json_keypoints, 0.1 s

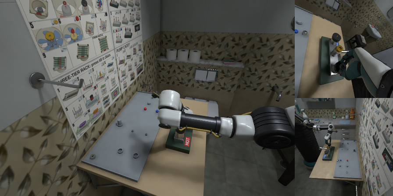R 461 -479 130, 1 0 -100, -74 -67 0, 23, tips 13 28 124, 23 66 125, 5 65 126, -10 42 56, -22 42 51. Base. Camera 560 57 638, 9 -83 -55, -100 -8 -3
{"arm": {"points": [460.0, -479.1, 250.1, 476.6, -465.0, 130.2, 445.0, -493.8, 130.0], "thumb": [13.5, 27.9, 124.4], "index": [23.5, 65.9, 125.0], "middle": [5.4, 65.4, 125.9], "ring": [-10.1, 42.3, 56.1], "little": [-21.9, 41.8, 50.9]}, "base": [0.0, 0.0, 0.000]}

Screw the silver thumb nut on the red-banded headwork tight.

{"arm": {"points": [459.4, -479.5, 249.2, 470.5, -459.8, 129.3, 449.5, -498.8, 129.1], "thumb": [13.5, 26.7, 124.4], "index": [23.5, 65.3, 124.5], "middle": [5.4, 66.4, 125.8], "ring": [-10.2, 42.2, 56.5], "little": [-21.2, 41.0, 51.5]}, "base": [0.1, -0.1, 0.000]}
